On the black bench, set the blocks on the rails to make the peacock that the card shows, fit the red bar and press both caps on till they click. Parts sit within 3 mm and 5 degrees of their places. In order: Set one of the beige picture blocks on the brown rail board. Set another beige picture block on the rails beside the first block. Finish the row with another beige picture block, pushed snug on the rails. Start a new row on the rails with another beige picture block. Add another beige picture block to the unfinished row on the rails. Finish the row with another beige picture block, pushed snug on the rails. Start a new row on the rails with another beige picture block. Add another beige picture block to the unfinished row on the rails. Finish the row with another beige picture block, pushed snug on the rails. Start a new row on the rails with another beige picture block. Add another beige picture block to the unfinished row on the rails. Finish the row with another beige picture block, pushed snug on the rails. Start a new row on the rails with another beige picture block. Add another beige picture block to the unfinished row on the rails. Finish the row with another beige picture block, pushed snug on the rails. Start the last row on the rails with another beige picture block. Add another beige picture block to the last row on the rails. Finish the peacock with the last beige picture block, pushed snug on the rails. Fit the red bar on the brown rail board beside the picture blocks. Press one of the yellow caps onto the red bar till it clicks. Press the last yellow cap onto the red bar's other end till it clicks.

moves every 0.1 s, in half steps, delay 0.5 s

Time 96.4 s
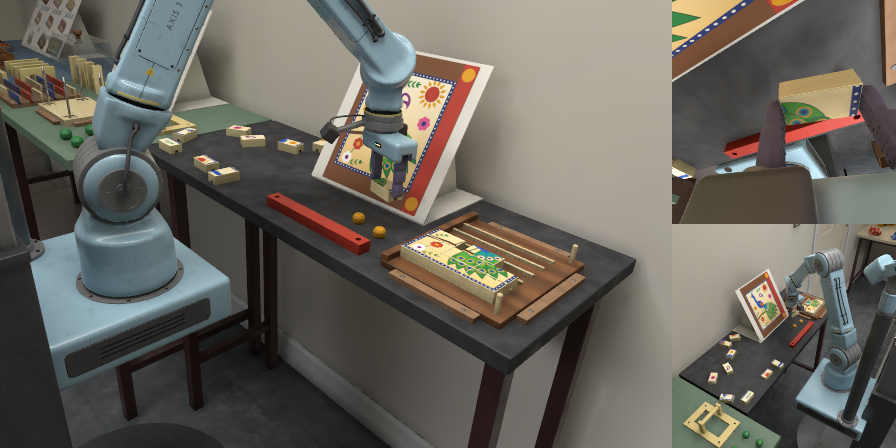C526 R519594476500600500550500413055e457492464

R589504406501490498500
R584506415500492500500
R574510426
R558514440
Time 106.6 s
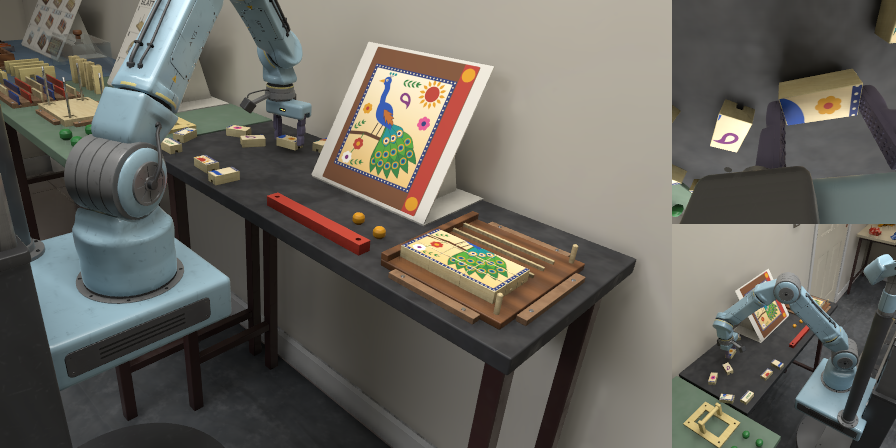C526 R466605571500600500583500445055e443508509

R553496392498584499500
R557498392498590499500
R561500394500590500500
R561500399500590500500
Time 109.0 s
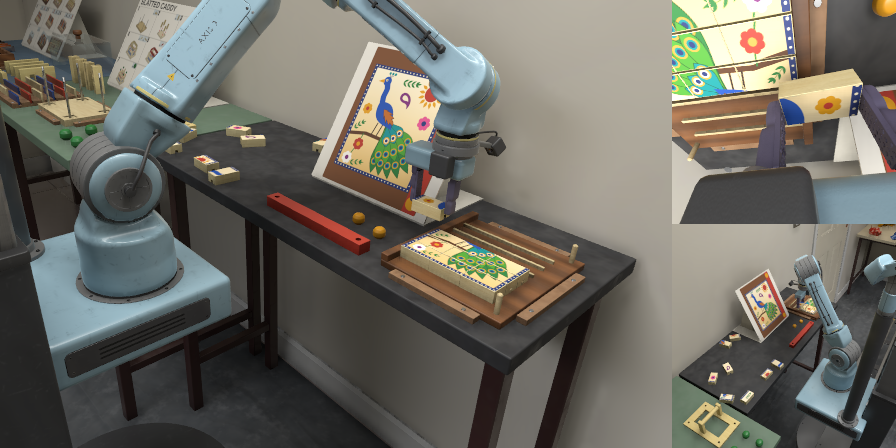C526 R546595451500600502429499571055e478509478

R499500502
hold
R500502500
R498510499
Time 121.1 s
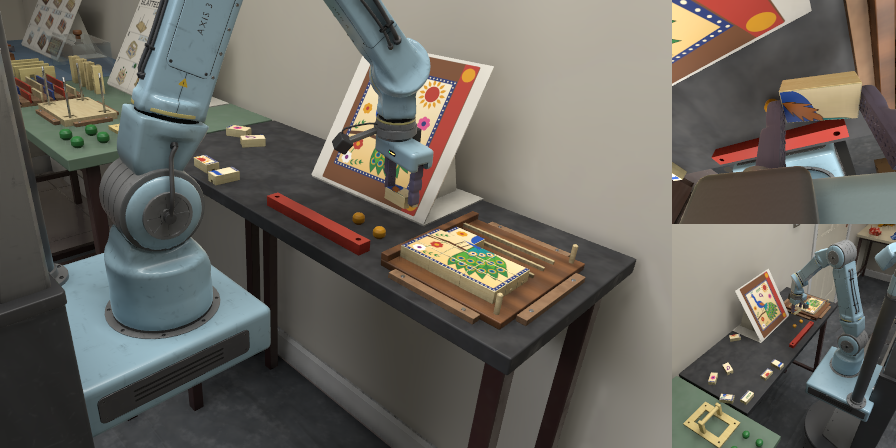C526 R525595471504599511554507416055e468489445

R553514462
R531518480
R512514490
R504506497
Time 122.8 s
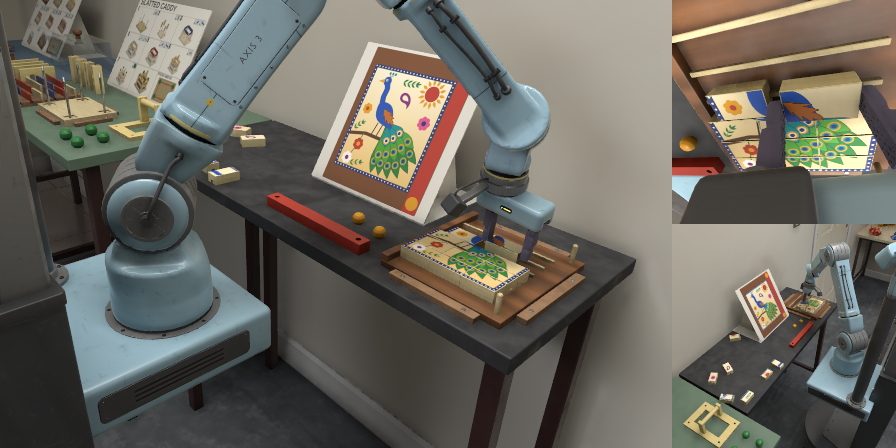C526 R559602443503598517569510428055e495501436

R486502515500500500510
R491500509500500500509
hold
hold
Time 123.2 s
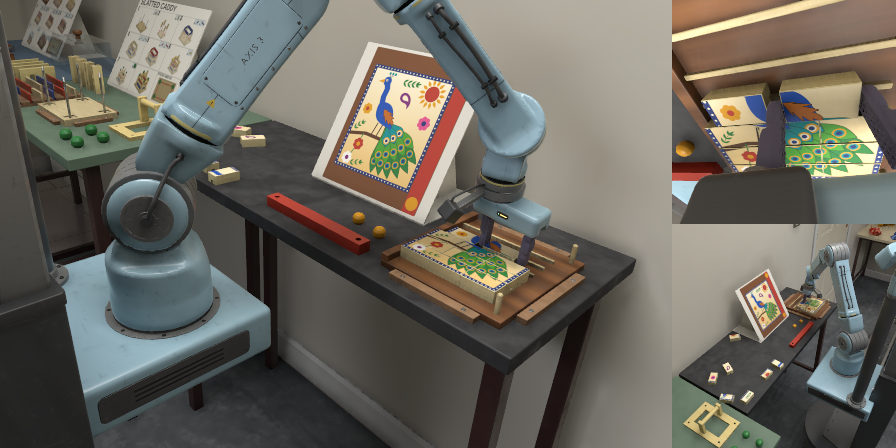C526 R558604444504598517569510428055e495502436

hold
hold
R502486501
R497472505
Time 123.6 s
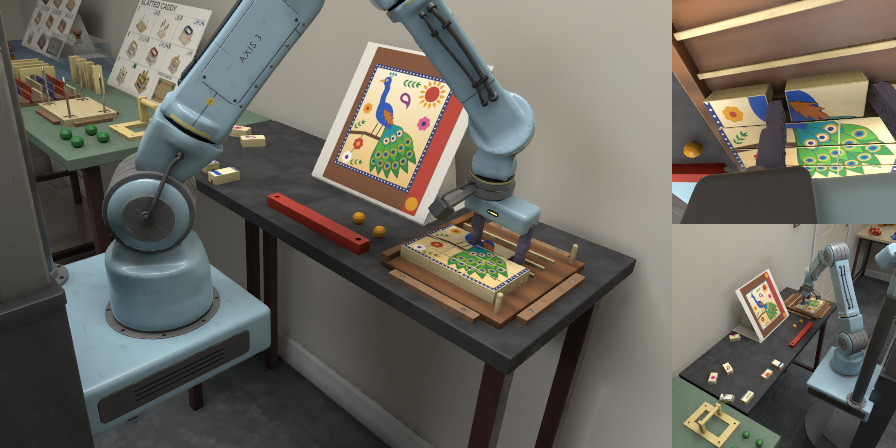C526 R556605446504598517569510428065e494501437

R481466519
R465472538
R444480561
R427486582
R415492591
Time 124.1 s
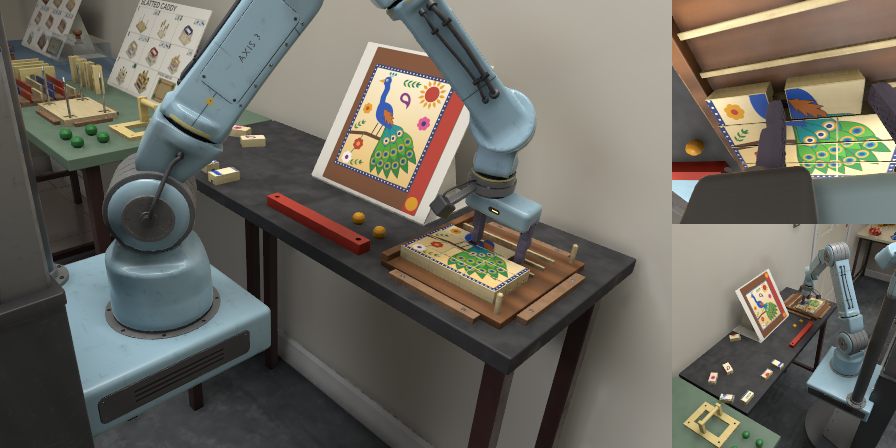C526 R556603446504598517569510428065e493501437

R411496596497500501500
R412500592495500502500
R413500590490498502500
R412500592487498503500
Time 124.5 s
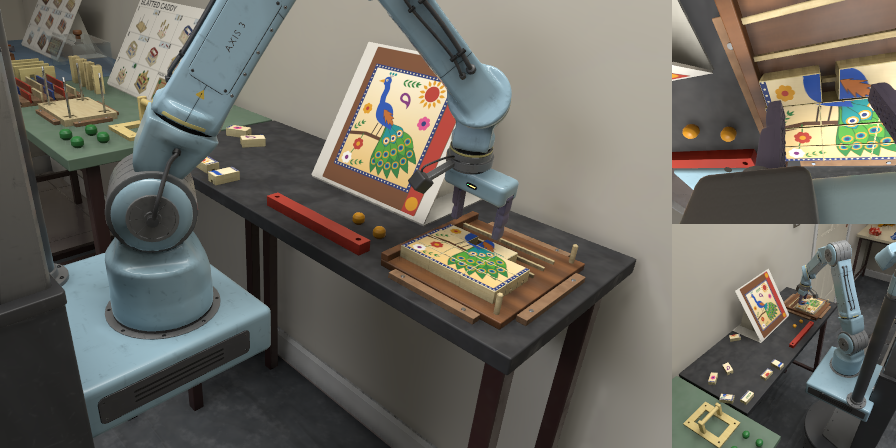C526 R547598456504598517569510428065e485496440

R414500593487498503500
R411500594487494503500
R412500592487490503500
R415500591490490502500
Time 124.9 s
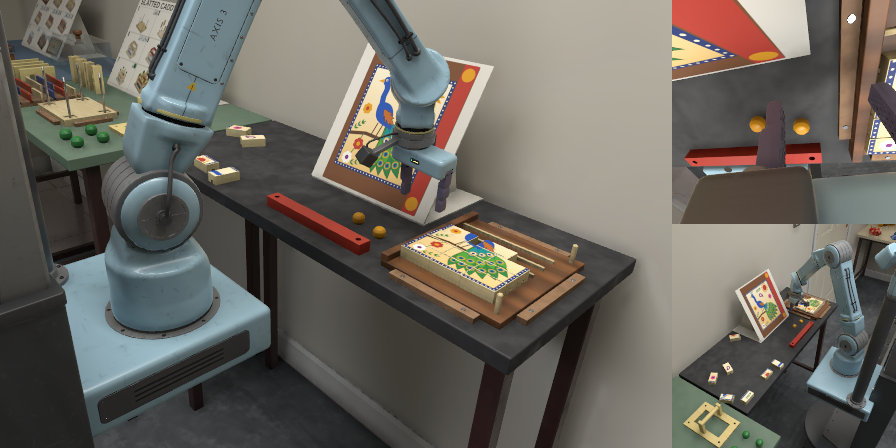C526 R528597476503599514569508428065e473491447

R413502595493488501500
R413502595497486501500
R416500594499484502500
R413500595499484502500
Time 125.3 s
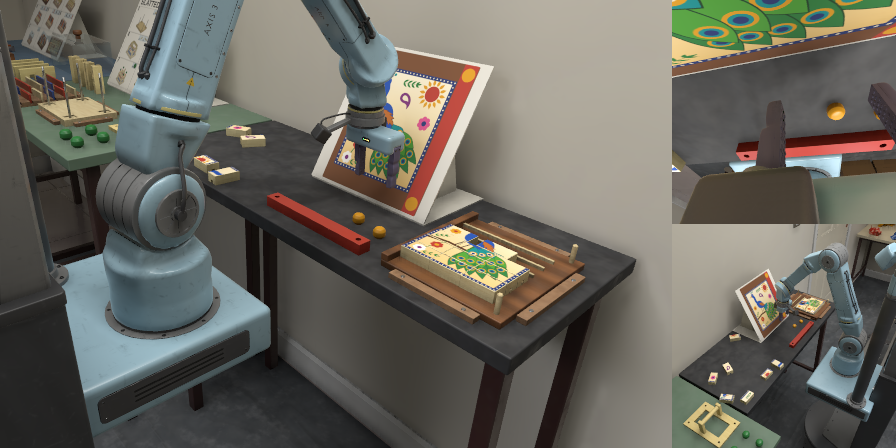C526 R509597496501600504571502430065e463490456

R415502596500482500500
R417502597502482501500
R419500596502482501500
R418500599502482501500
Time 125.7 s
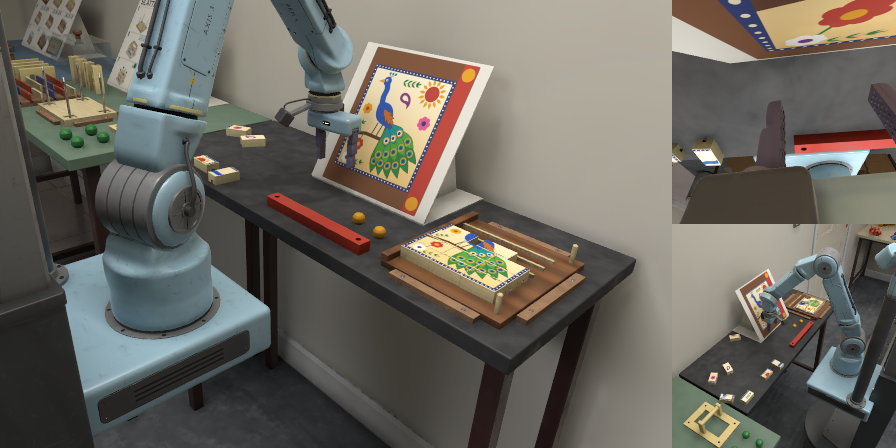C526 R490597517501600500578500437065e457492466

R419502598500484500500
R422502599500484500500
R424502600502484501500
R425502603502486501500
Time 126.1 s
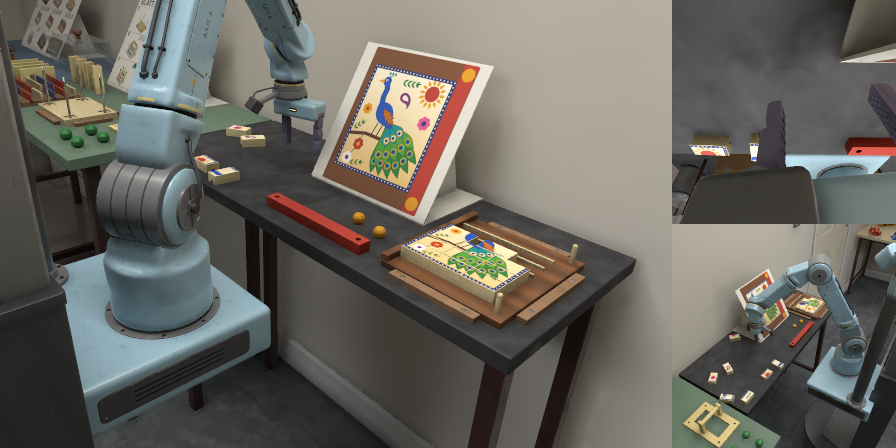C526 R472597537500600500585500448065e451496476

R428504600500488500500
R429506603500490500500
R433508600502492501500
R444514588
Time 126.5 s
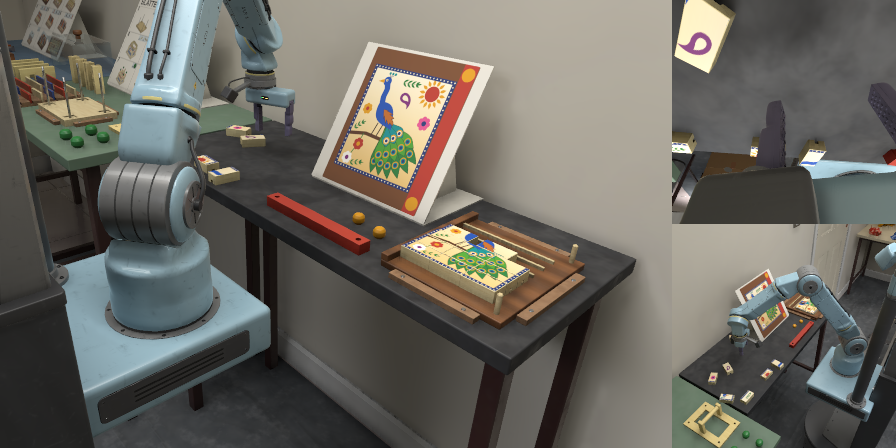C526 R454597559500600500591500459065e445504489

R457520570500498500500
R477524545
R491524522
R496514507
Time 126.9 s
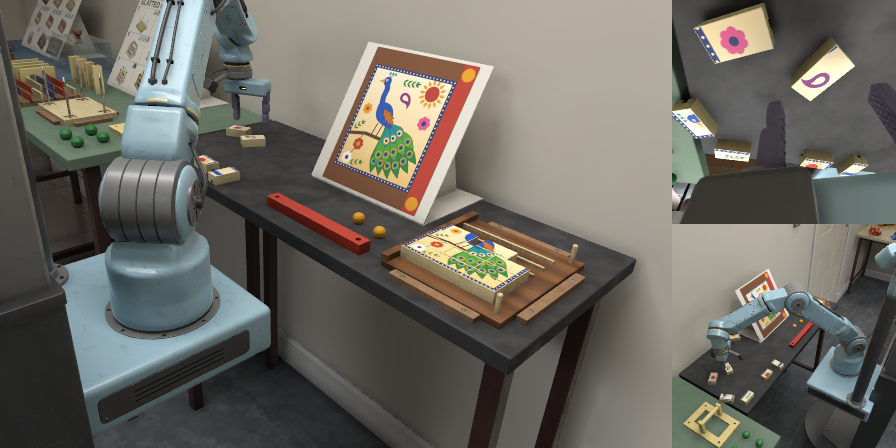C526 R439597581500600499594500467065e439517503

R497504501502500501500
R500500500
hold
hold
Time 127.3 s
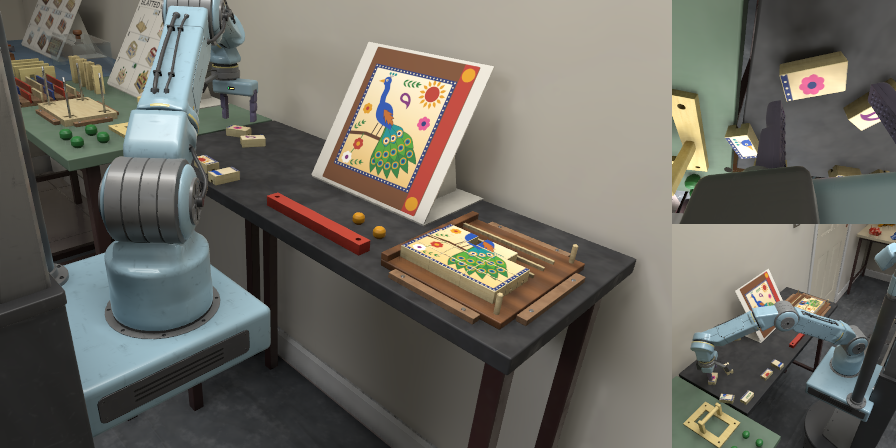C526 R431602594500600499595499469065e433533515

hold
R501512498
R499524497
R498530499
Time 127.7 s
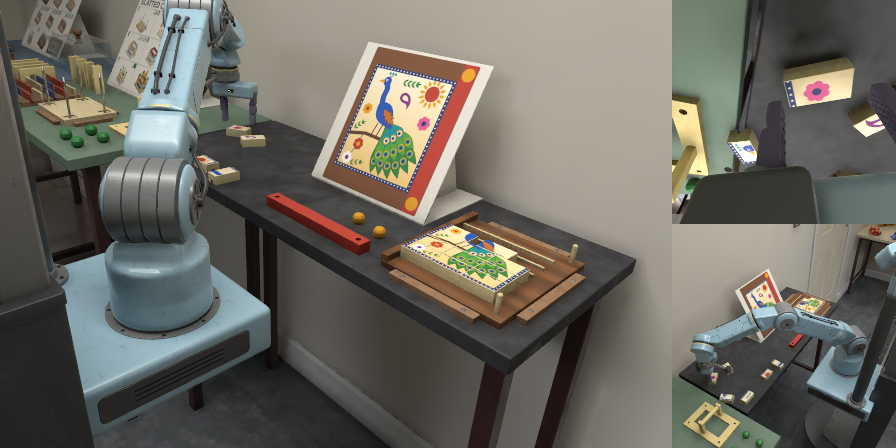C526 R431603595500600500595500469065e433535516

R500524500
R500516500
hold
hold
R500500500500500500460
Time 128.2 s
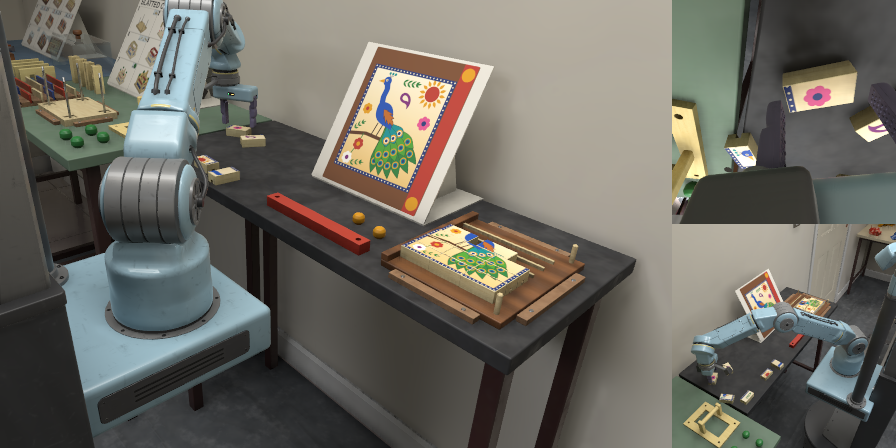C526 R431606594500600500595500469065e433535516

R500500500500500500460
R500500500500500500460
R500500500500500500460
R500500500500500500490
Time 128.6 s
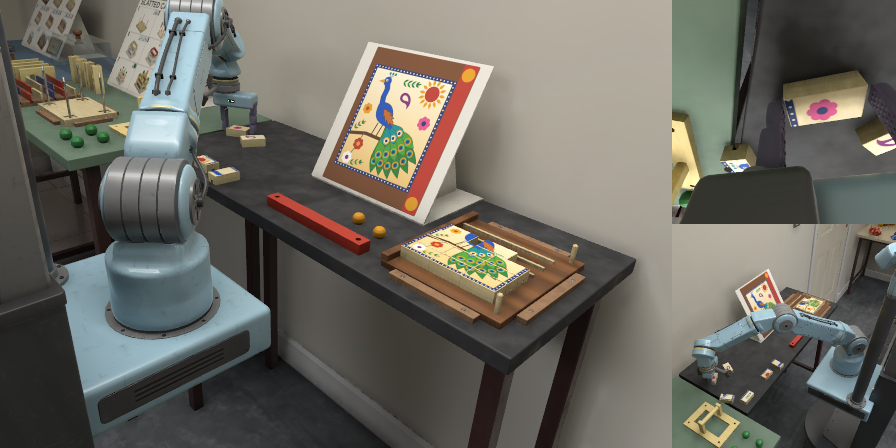C526 R431609594500600500595500469065e434536517

R500500500500500500490
R500500500500500500490
hold
hold
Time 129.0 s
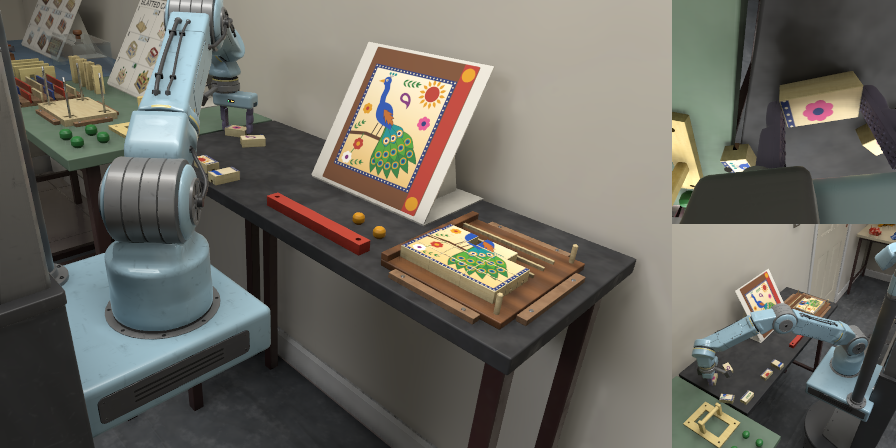C526 R431609594500600500595500469055e433536517

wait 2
R500484500
R501468498
R507452486
R514446469500504500500
R528450440500514500500
R542464418500528500500
R555478402500540500500
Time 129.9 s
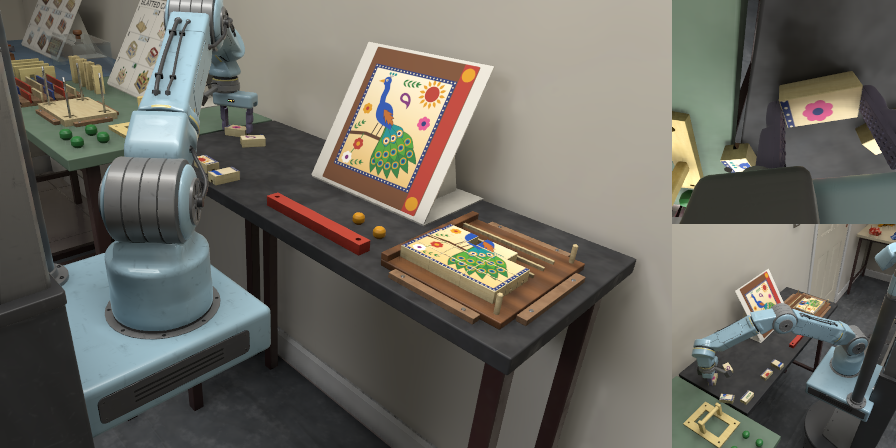C526 R430608594500600500595500469055e433536516

R559488398500546500500e507424429
R565494399498552499500
R570496399498560499500
R574500403498564499500
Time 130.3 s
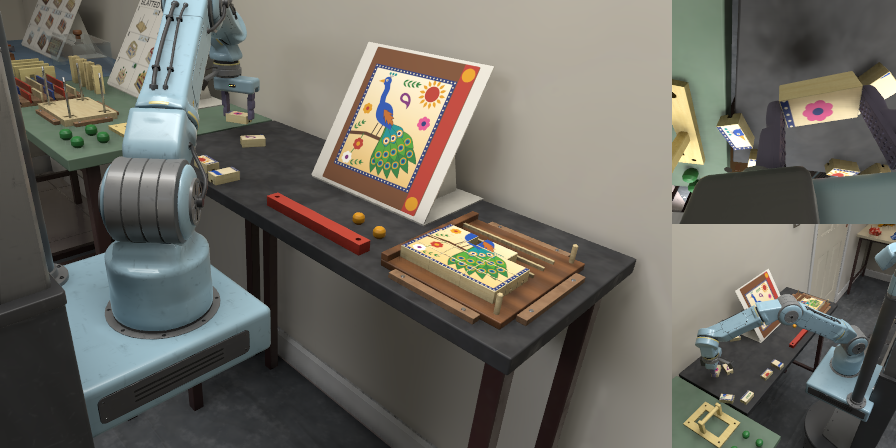C526 R434598587500600500593500464055e435525510

R579500403500568500500
R583498399500574500500
R587498396498578499500
R590498398498580499500
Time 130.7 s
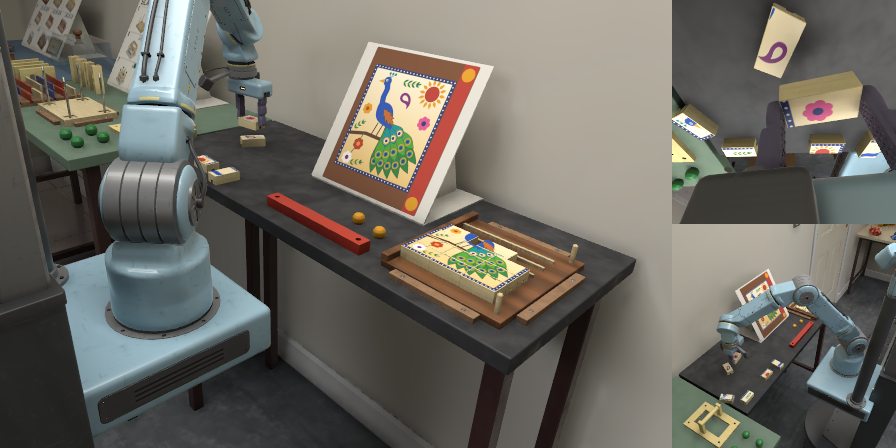C526 R446595566500600501576501435055e437508494

R592498399498582499500
R594498395500582500500
R598500393500584500500
R596500392500586500500
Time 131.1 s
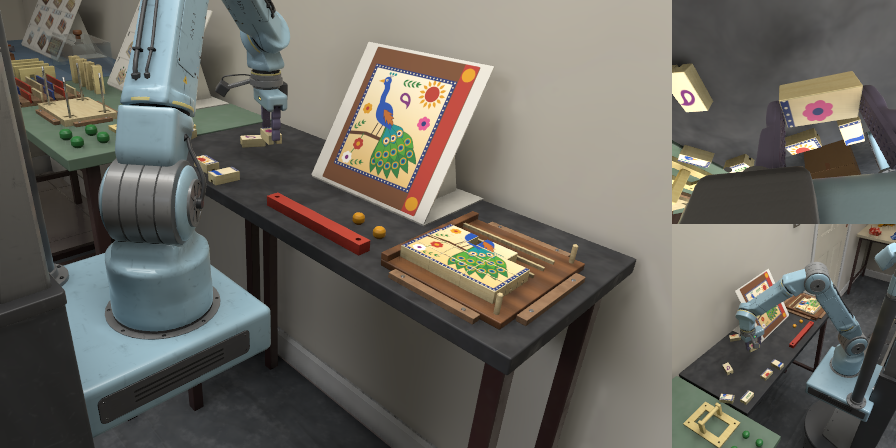C526 R463595544500600501534501406055e441498481

R596498392498586499500
R598498388498586499500
R596500387500586500500
R594500386500582500500
